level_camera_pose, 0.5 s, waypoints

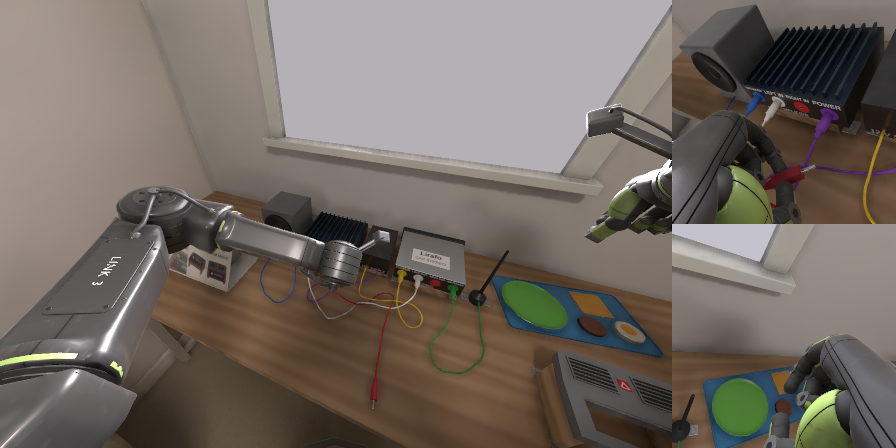R 421 234 279, 0 99 17, 82 -9 56, 10, tips 17 29 107, 17 65 108, 6 43 74, -10 40 66, -22 39 59. L 3 467 378, 18 98 13, 49 2 -87, 0, tips 18 -36 105, 19 -57 107, 6 -45 62, -10 -43 55, -22 -42 51. Base. Head 11 38. Camera 1268, 0 61 79, 100 0 0
R605559320500599517582491556010t500500500i500500500m500500500r500500500l500500500 L501617344518598513549502413000t500500500i500500500m500500500r500500500l500500500 B500500500 E500500

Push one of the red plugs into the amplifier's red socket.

R605559320499599517582491556010i500499500l501500500 L494621350513597520577503437000t503479487i504520487m500501500l501501501
